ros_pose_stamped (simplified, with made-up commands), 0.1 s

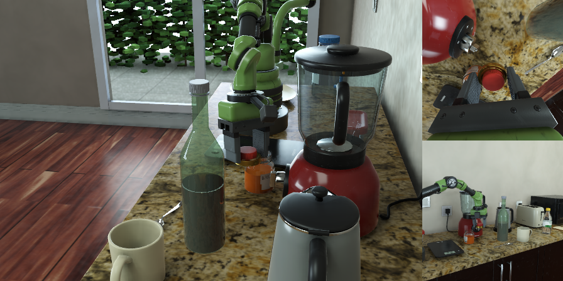R 180 -410 949, 9 -11 -99, -48 -88 5, 52. Camera 553 -1129 1316, -49 78 -39, 85 52 -3
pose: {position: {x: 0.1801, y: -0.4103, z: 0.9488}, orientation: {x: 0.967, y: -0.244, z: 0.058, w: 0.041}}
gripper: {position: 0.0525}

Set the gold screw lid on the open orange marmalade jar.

pose: {position: {x: 0.1742, y: -0.3718, z: 0.9658}, orientation: {x: 0.967, y: -0.244, z: 0.056, w: 0.039}}
gripper: {position: 0.0427}
